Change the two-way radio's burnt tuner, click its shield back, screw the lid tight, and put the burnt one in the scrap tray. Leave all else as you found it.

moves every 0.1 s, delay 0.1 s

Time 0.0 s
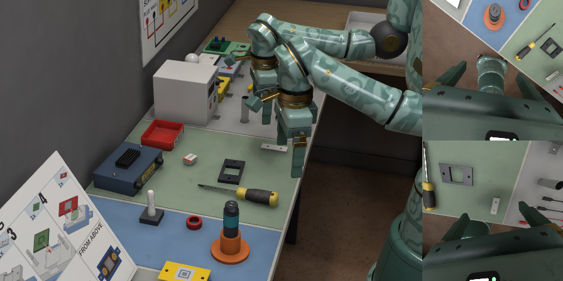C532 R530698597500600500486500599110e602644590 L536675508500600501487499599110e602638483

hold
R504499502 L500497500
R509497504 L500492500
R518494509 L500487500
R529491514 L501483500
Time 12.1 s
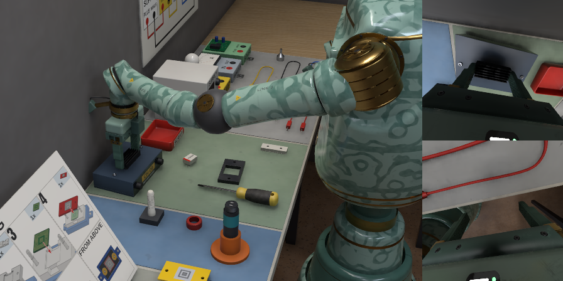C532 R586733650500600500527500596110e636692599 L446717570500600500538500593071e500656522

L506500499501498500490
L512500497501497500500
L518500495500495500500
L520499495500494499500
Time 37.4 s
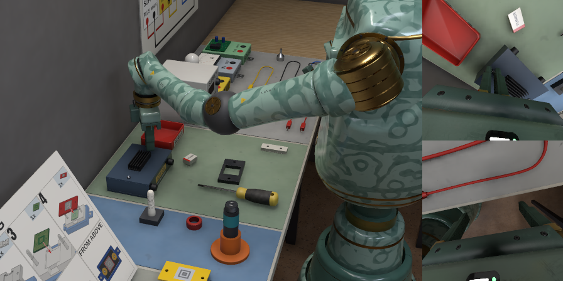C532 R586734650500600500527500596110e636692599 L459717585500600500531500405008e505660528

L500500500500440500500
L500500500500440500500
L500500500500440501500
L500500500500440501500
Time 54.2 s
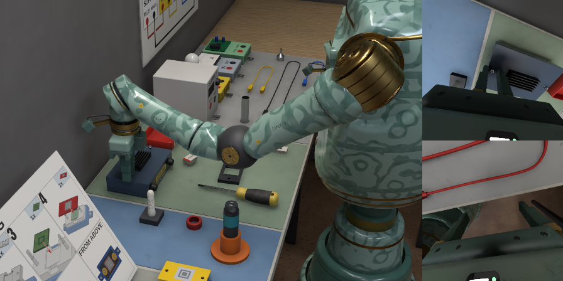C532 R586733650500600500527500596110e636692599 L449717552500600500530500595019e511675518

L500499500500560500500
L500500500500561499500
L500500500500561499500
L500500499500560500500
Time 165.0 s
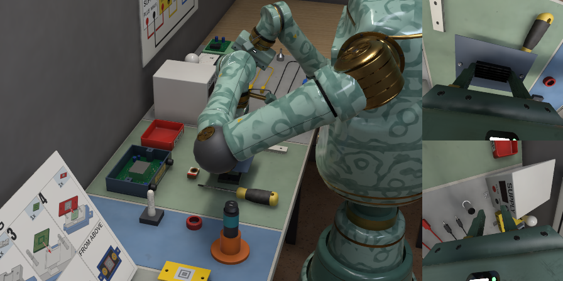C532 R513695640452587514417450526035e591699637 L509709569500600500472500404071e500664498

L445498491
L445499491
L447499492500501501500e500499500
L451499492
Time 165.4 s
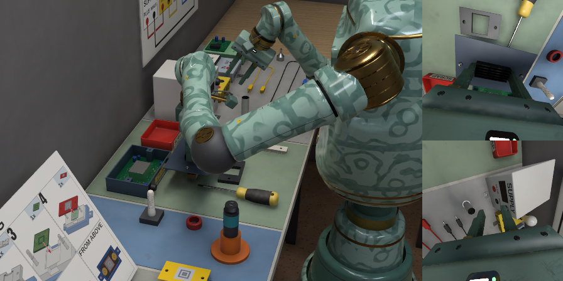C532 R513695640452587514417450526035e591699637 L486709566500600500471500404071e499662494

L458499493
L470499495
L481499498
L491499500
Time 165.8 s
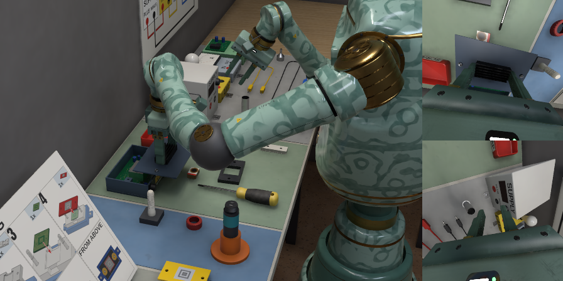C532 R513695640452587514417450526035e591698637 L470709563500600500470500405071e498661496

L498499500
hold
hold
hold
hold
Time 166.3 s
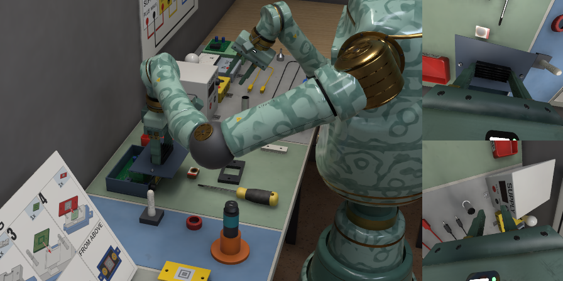C532 R513695640452587514417450526035e591698637 L469709563499600500470500405071e498660497

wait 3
L497500501
L492501503
L486503505500501500500
L481504506
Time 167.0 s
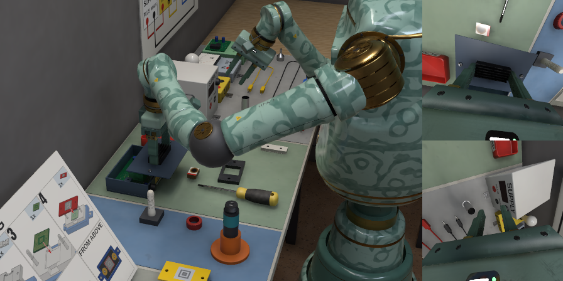C532 R513695640452587514417450526035e591698637 L466709564500600500470500405071e498660498

L481506506
L484506505
L489505503
L493503502
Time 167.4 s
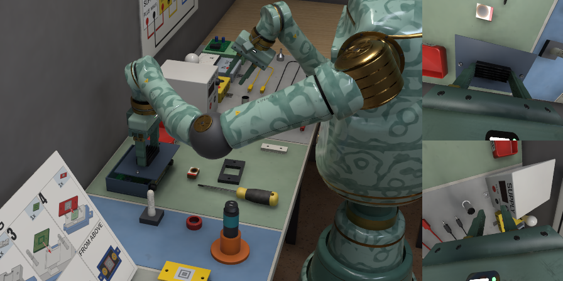C532 R513695640452587514417450526035e591698637 L459712566500600500469500405071e498660504

L497501501
hold
hold
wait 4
L497500501
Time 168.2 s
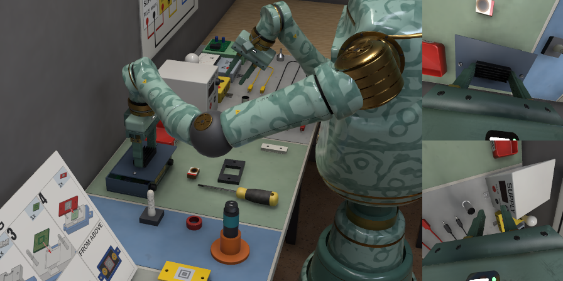C532 R513695640452587514417450526035e591698637 L458713567499600500469500405071e498660506

L493501502
L491501503
L492501503
L495501501
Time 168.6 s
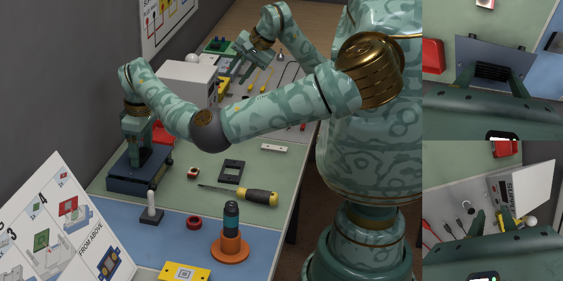C532 R513695640452587514417450526035e591698637 L455714568500600500469500405071e498659508

L498501500
L500500499
L502500499
hold
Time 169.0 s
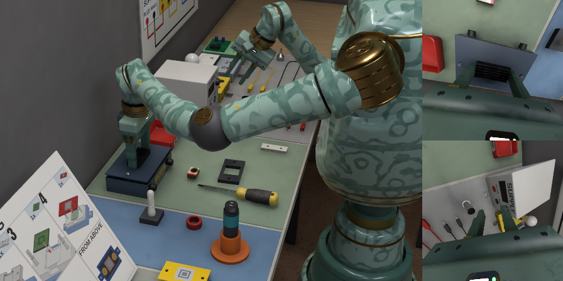C532 R513695640452587514417450526035e591698637 L454714568499600500469500405071e498659510

L502500501
L501499502
L500499502
L498499500
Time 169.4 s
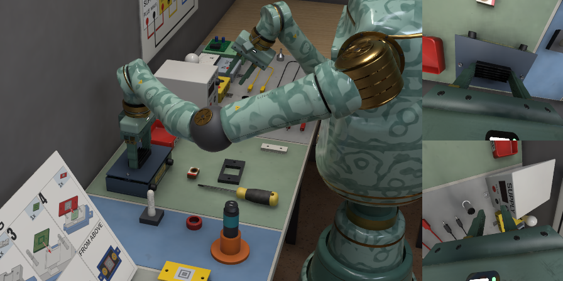C532 R513695640452587514417450526035e591698637 L454715568499600500469500405071e498659510

hold
L500499498
L502499498
L503500499
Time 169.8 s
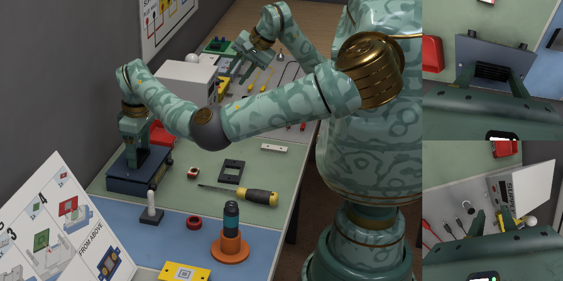C532 R513695640452587514417450526035e591698637 L454715568499600500469500405071e498659510

L502500501
L500499502
L499499502
L499499500
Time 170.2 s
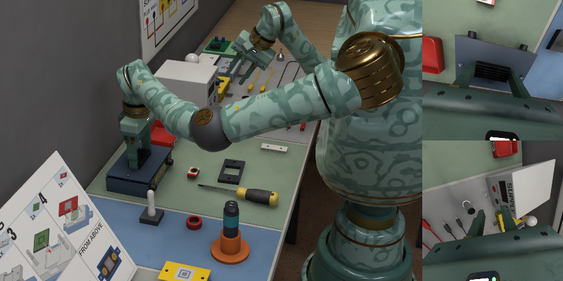C532 R513695640452587514417450526035e591698637 L454715568499600500469500405071e498659510

L499499498
L500499497
hold
L502500500
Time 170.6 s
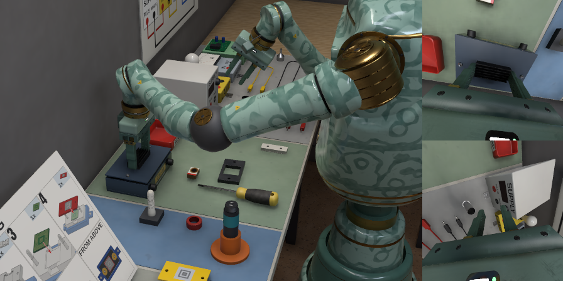C532 R513695640452587514417450526035e591698637 L454715568499600500469500405071e498659510

L501499501
L501497501
L500495501
L500496500
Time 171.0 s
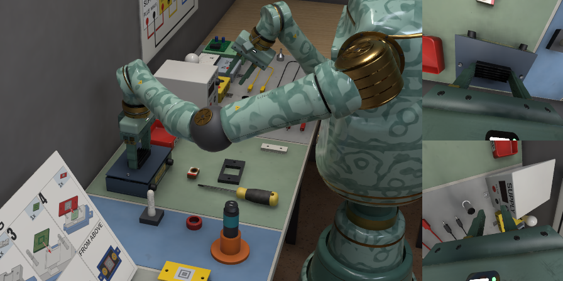C532 R513695640452587514417450526035e591698637 L454715568499600500469500405071e498659510

hold
L501500500
L501501500
L501502500
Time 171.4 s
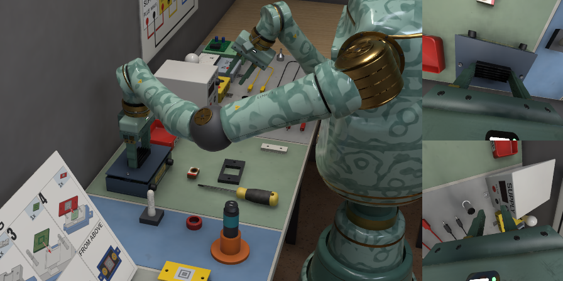C532 R513695640452587514417450526035e591698637 L454714568499600500469500405071e498659510

hold
hold
hold
L500498500
L500497500
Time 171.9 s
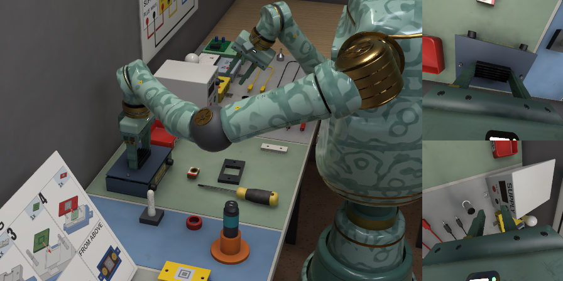C532 R513695640452587514417450526035e591698637 L454715568499600500469500405071e498659510

hold
hold
L500500499
L500502499
L501503500
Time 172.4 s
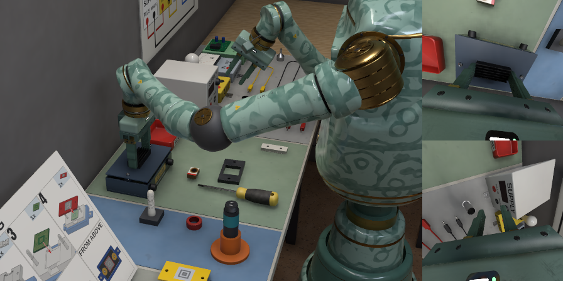C532 R513695640452587514417450526035e591698637 L454715568499600500469500405071e498659510

L501503500
L501503500
L500503500
L501503500
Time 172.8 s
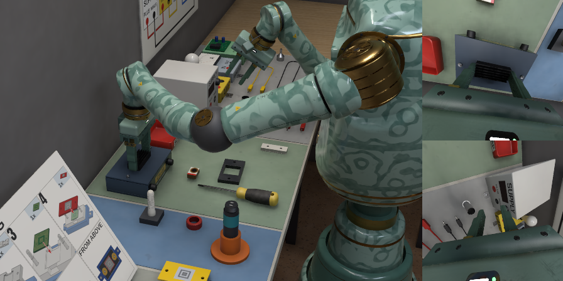C532 R513695640452587514417450526035e591698637 L454716568499600501469500405071e499659510

L501503500
hold
L501504500
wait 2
L500499500
hold
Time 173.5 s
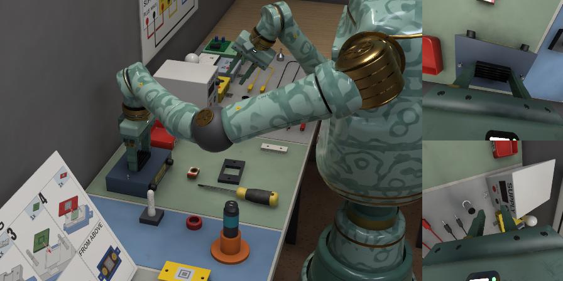C532 R513695640452587514417450526035e591698637 L454717568499600501470500405071e499660510

hold
hold
L500500500500500500513
hold
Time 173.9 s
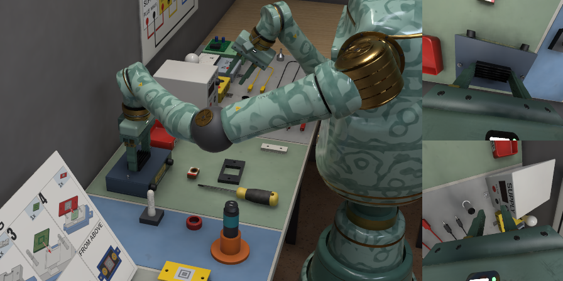C532 R513695640452587514417450526035e591698637 L454717568499600501469500405074e499660510

hold
L501499500
L501497499
L501493499500496500500
L500487499500489500500
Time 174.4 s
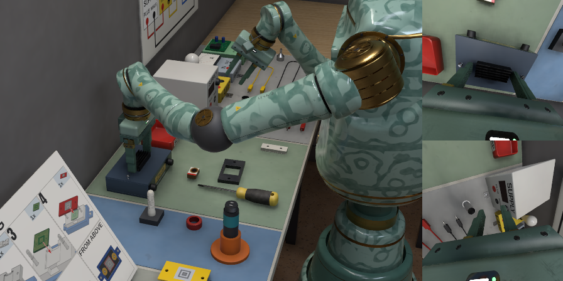C532 R513695640452587514417450526035e591698637 L454716568499600500469500405084e499660510

L500484498500477500500
L500484497500464500500
L499487495500454500500
L498488494501447500460
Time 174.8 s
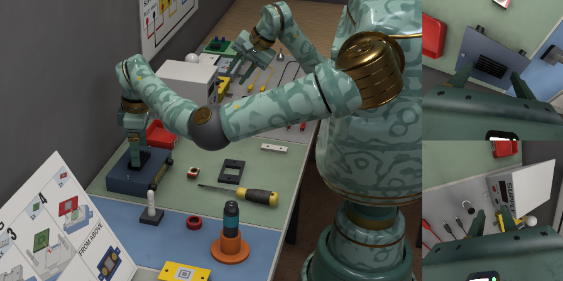C532 R513695640452587514417450526035e591698637 L454711567499600500501500400084e497657508

L498490494501443500460
L499490495501442500460
L499492494500442499475
L498493493500442499500
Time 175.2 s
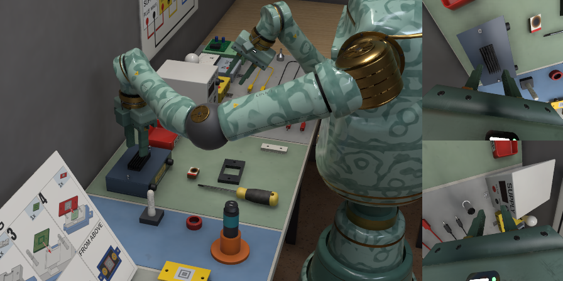C532 R513695640452587514417450526035e591698637 L453706565499600501572501431033e496655506

L497495491500443500500
L497497490501443500500
L497499489501442500500
L497499489500442500500
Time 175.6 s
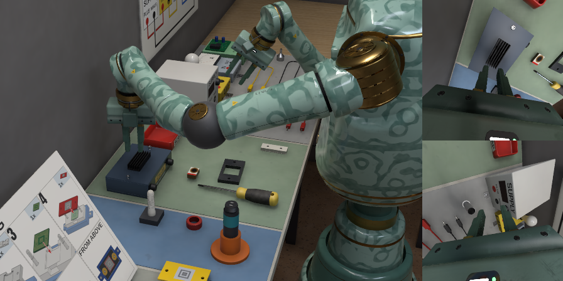C532 R513695640452587514417450526035e591698637 L452704561499600500600501507019e495653502

L497500489500443500500
L497501491501443500500
L498503491501444500500
L498504492500444500500
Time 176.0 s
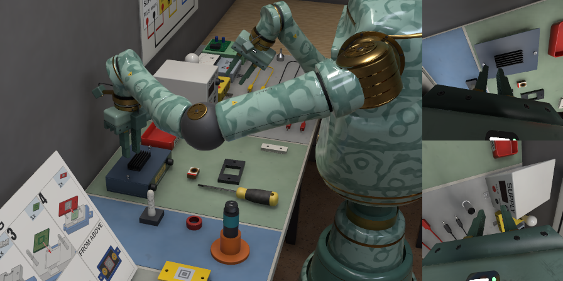C532 R513695640452587514417450526035e591698637 L450705557499600500562500578019e494651499

L498506494500444500500
L498508495501444500500
L499509495501444500500
L499510494500444500500
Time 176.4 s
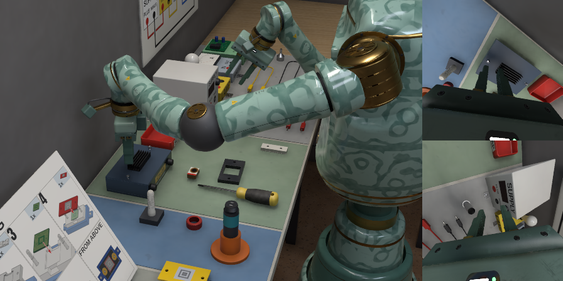C532 R513695640452587514417450526035e591698637 L449707555500600500486500599019e494651497

L499509495500447500500
L499508496500452500500
L499505497501462500500
L499503498500475501500
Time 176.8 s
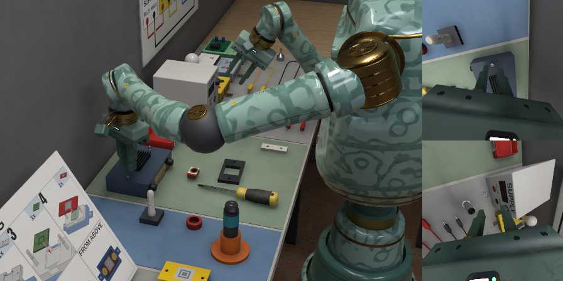C532 R513695640452587514417450526035e591698637 L449711552500600500421500562019e494651496

L500502499500487501500
L501500500500495500500
hold
hold
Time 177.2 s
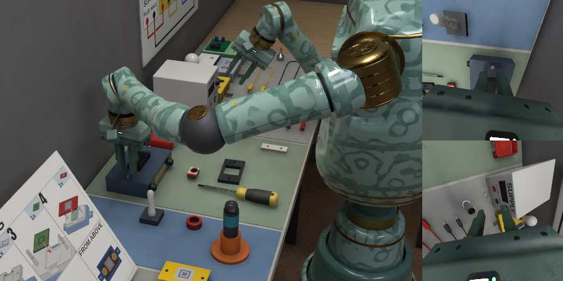C532 R513695640452587514417450526035e591698637 L448712552500600500408500540019e494651495

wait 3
L500501499
L500503499
L501504500
L501504500
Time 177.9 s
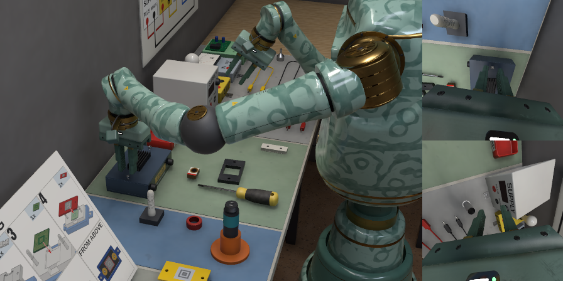C532 R513695640452587514417450526035e591698637 L448713552500600500409500541019e494651496

L501505500
L500505500
L500505500
L500504500
